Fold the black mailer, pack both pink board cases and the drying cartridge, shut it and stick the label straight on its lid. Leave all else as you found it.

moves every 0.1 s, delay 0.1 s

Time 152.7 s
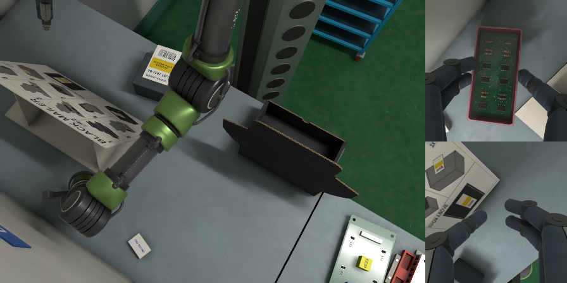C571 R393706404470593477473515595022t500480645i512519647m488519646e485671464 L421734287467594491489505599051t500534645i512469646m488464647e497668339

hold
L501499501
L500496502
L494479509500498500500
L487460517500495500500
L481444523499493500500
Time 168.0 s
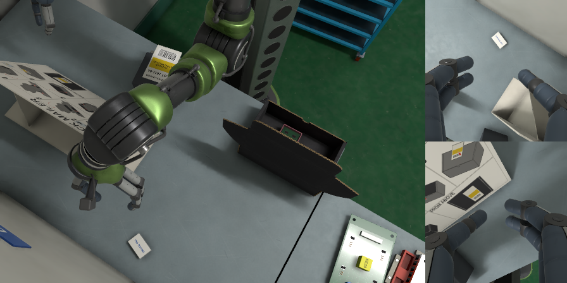C571 R394706400476593471452515587022t500480645i512519647m488519646e469671479 L456676281505595468401508510055t500537646i512464647m488464646e508667360

R502499501
hold
hold
hold
hold
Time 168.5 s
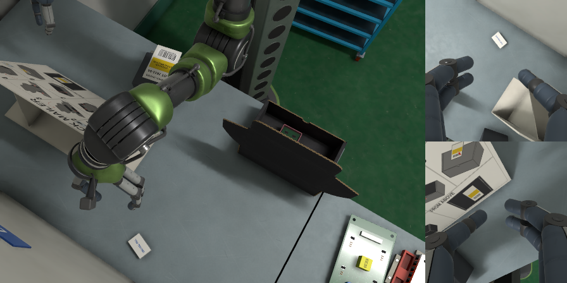C571 R394706400476593471452515587022t500480645i512519647m488519646e469671479 L456676281505595468401508510055t500537646i512464647m488464646e508667360

hold
L501517495501493501500
L502536489502486502500
L502552485503480502500
L502557483503478502500
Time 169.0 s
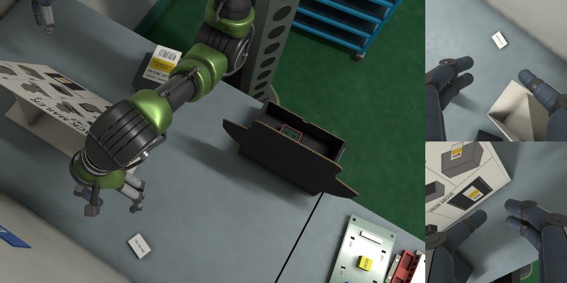C571 R394706400476593471452515587022t500480645i512519647m488519646e469671479 L456683278506595470400507501055t500537646i512464647m488464646e509668361

L502558482503477502500
L502558482503477503500
L502558482503477503500
L502558482503477503500
L502558482503477503500
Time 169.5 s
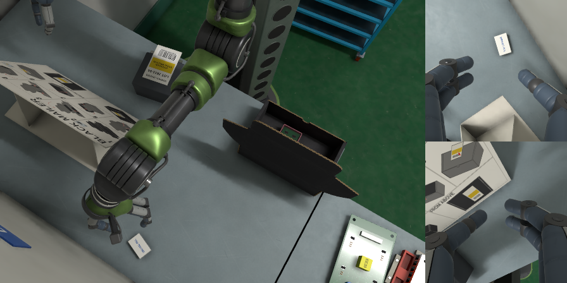C571 R394706400476593471452515587022t500480645i512519647m488519646e469671479 L457707271512597479405505470055t500537646i512464647m488464646e509668362

L502558482503477503500
L502558482503477502500
L502554483503478502500
L502539488502485502500
L501521494500492501500
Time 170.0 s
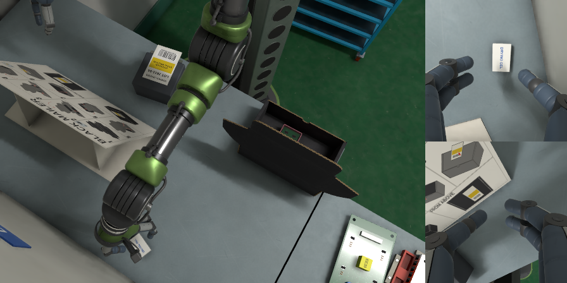C571 R394706400476593471452515587022t500480645i512519647m488519646e469671479 L457732263514598489420505440055t500537646i512464647m488464646e506666355

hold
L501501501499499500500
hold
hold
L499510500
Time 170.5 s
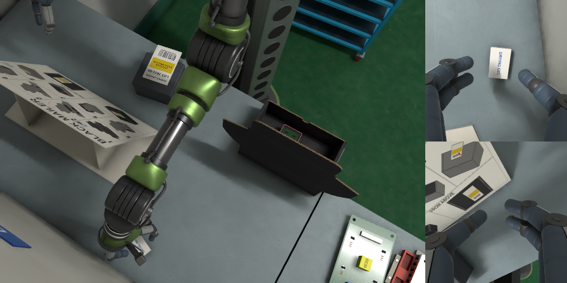C571 R394706400476593471452515587022t500480645i512519647m488519646e469671480 L458734263514598489422504438055t500537646i512464647m488464646e505665354

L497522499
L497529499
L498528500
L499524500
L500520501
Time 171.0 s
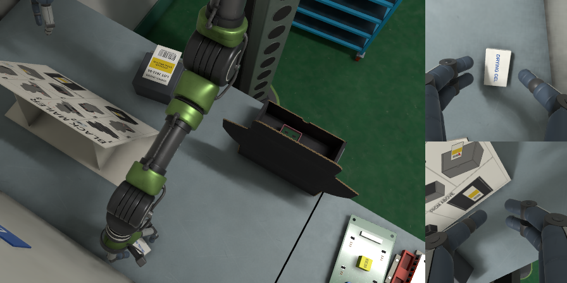C571 R394706400476593471452515587022t500480645i512519647m488519646e469671479 L456743262514598489422504438055t500537646i512464647m488464646e504664352

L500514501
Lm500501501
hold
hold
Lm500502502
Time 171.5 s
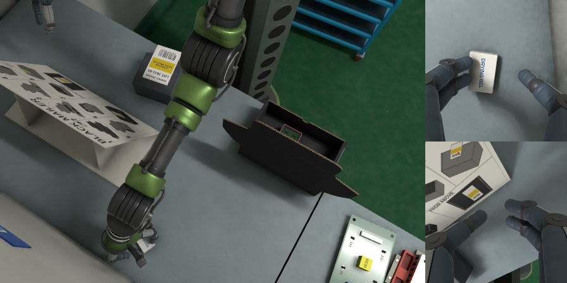C571 R394706400476593471452515587022t500480645i512519647m488519646e469671479 L456746262515598489422505438056t500537646i512464647m488463645e502663350

Lm500503502
L502500502
L502488502m500504503
L503480503m500504502
L504478505499501501500
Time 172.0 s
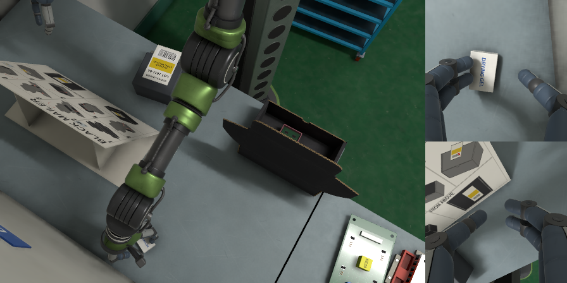C571 R394706400476593471452515587022t500480645i512519647m488519646e469671479 L456743262515598489422505438055t500537646i512464647m488465648e503664351

L507483509m500500499
L510492512500502501500
L509502510500502501500m500498499
L506512507500502500500
L503518503
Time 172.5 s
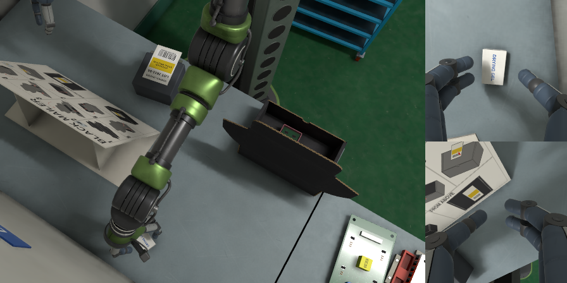C571 R394706400476593471452515587022t500480645i512519647m488519646e469671480 L459740265513598489420504440055t500537646i512464647m488465647e506666355

L501521502
L500518501
hold
hold
hold
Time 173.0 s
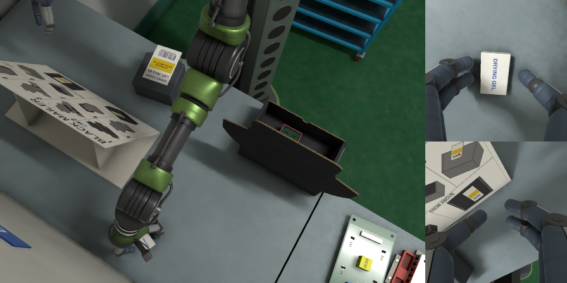C571 R394706400476593471452515587022t500480645i512519647m488519646e469671479 L459747265514598488420504440055t500537646i512464647m488464647e506665354

hold
hold
Lt500492500i500508500m500508500
Lt500488500i500512500m500512500
Lt500488500i500512500m500512500
Lt500498500i500501500m500501500
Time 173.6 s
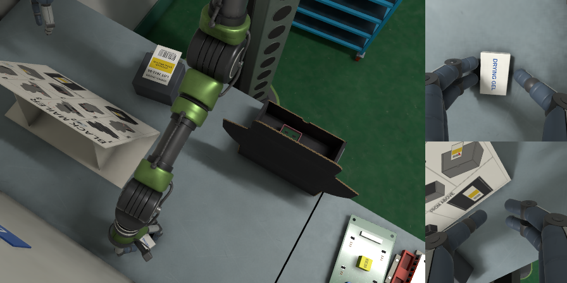C571 R394706400476593471452515587022t500480645i512519647m488519646e469671479 L459747265514598488420504440039t500529646i512472647m488472647e506665354

Lt500495499i500504499m500504499
Lt500492497i500506498m500506498
L501499502500499500500t500490497i500508498m500508498
L501499502500497500500
L501497503
L500494502
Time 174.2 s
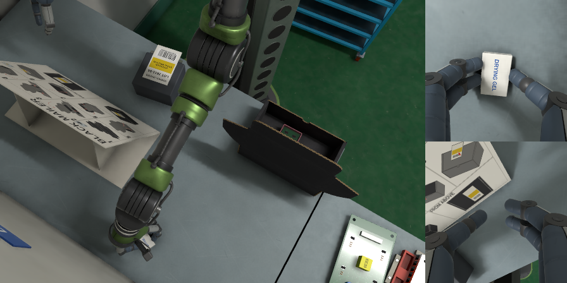C571 R394706400476593471452515587022t500480645i512519647m488519646e469671479 L459748265514598489421504439031t500524645i512476646m488476646e506665354

L500486502500499500500
L500476501
L501468501
L501464501
L501469501
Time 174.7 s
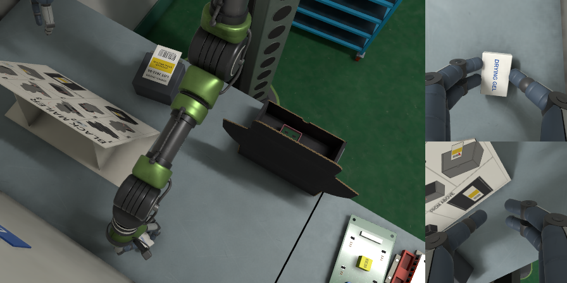C571 R394706400476593471452515587022t500480645i512519647m488519646e469671479 L459741266514598489422504438031t500524645i512476646m488476646e506666356

L501480501
hold
hold
hold
hold
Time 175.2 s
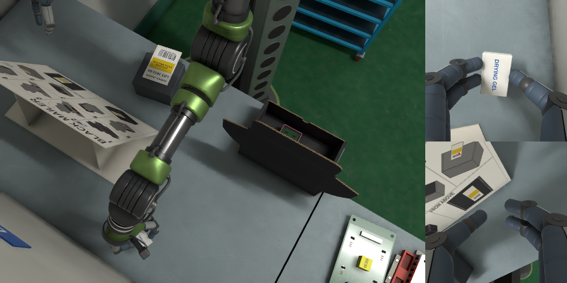C571 R394706400476593471452515587022t500480645i512519647m488519646e469671479 L459734266514598489422504438031t500524645i512476646m488476646e507667358

R515496515 L496477506499501499500
R528492529499501499500 L492456511498502498500
R540489540498502499500 L489439515497503498500
R542489541 L488433518497503497500
R531492531 L488432518497504497500
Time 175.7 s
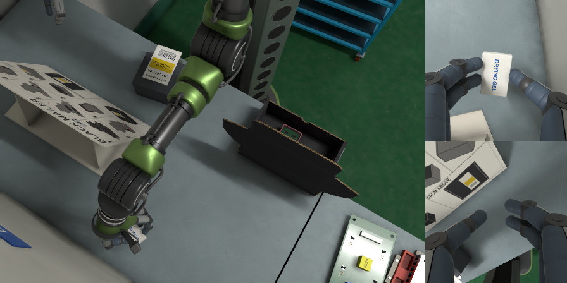C571 R402704408476592470453516587022t500480645i512519647m488519646e477671485 L457721268516598486420504440031t500524645i512476646m488476646e508667360

R517495517 L487432517497504497500
L486433516498504497500
L487436515498503497500
L491453511
hold
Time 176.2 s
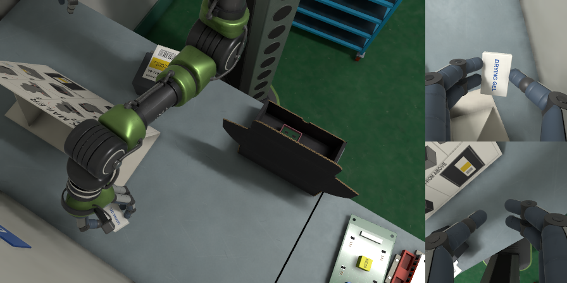C571 R408703414476592470454516587022t500480645i512519647m488519646e486669490 L451694274519597482418505444031t500524645i512476646m488476646e505667361

hold
L501496502
hold
hold
B498501501
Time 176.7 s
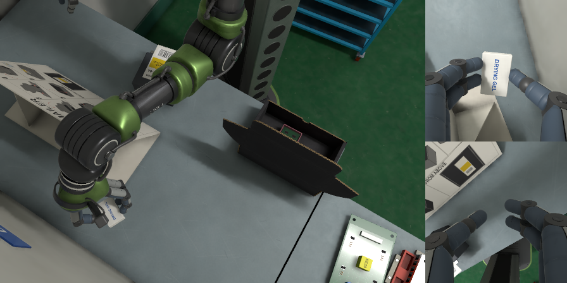C571 R408702414476592470454516587022t500480645i512519647m488519646e486669490 L451690276519596481417506444031t500524645i512476646m488476646e504666360

B494505506
B487512512
B480518519
B474523525
Lt500494499i500507499m500507499 B468528530
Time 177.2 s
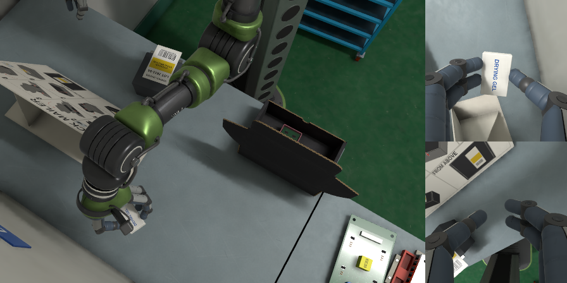C571 R417703408478592469450517585022t500480645i512519647m488519646e491669487 L465690272520596482420506440031t500524645i512476646m488476646e513667358

B462533535
B457537540
B453539543
B450542546
B448543548
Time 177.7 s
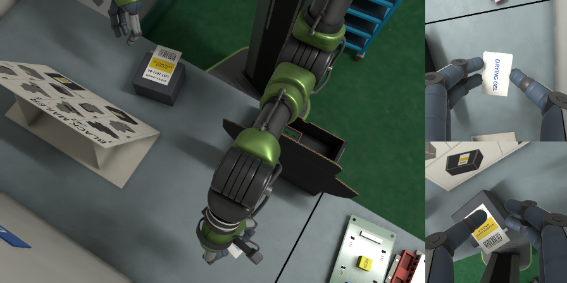C571 R457703385483592466437516576022t500480645i512519647m488519646e518669476 L527690259523596486431506428031t500525645i512477646m488477646e562667352

B447544549
B447544549
B447544549
L499499502 B449543548
B451541545
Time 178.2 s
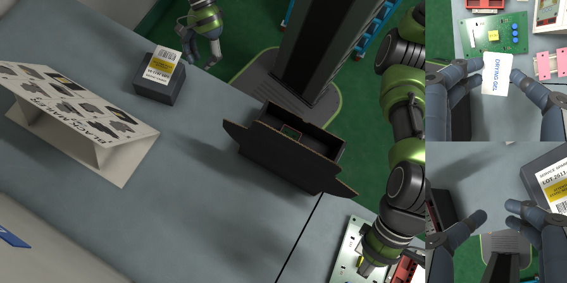C571 R500702370489592464425516564022t500480645i512519647m488519646e542669470 L591690257524596490444506418031t500525645i512477646m488477646e604666354

B455538542
B459535538
B465531534
B470526528
L498499501500500499500 B476520522
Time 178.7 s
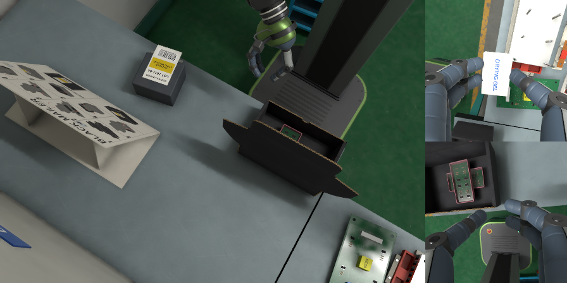C571 R543702362494592462416516552022t500480645i512519647m488519646e571669467 L649690265526596494457506410031t500525645i512477646m488477646e652666364

B483515516
B490509510
hold
hold
L495500502500501500500 B500500500
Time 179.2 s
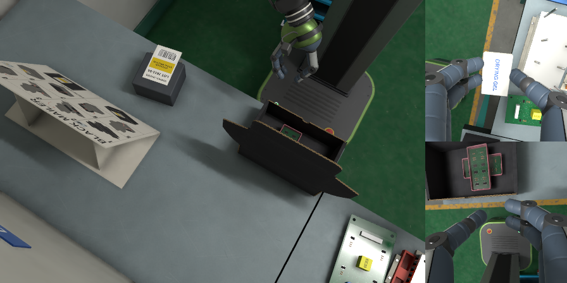C571 R551702362496592462415516549022t500480645i512519647m488519646e577669467 L661690268526596495460506409031t500525645i512477646m488477646e661666367

L483505512500508500500
L469510525500515500500
L456513535501521501500
L449515539501524501500
L446516539501525501500
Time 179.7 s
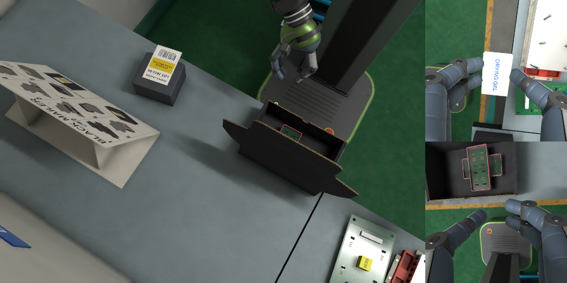C571 R551702362496592462414516549022t500480645i512519647m488519646e577669468 L651693275525596491446506416031t500525645i512477646m488477646e660668373

L446517539501525501500
L446517539501524501500
L447517539501524501500
L447517539501524501500
L448516539501525501500
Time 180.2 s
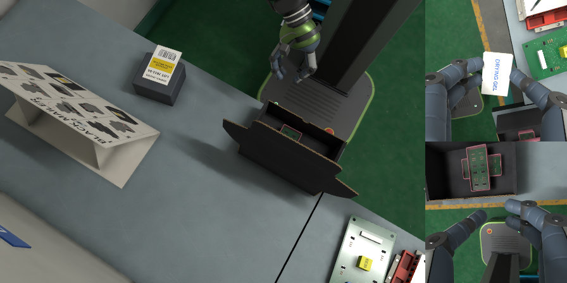C571 R551703362496592462415516549022t500480645i512519647m488519646e577669468 L628700290521597484421507440031t500525645i512477646m488477646e660670386

L447516539501525501500
L447516538501525501500
L447517538502525501500
L447517538502525501500
L447518536502524501500
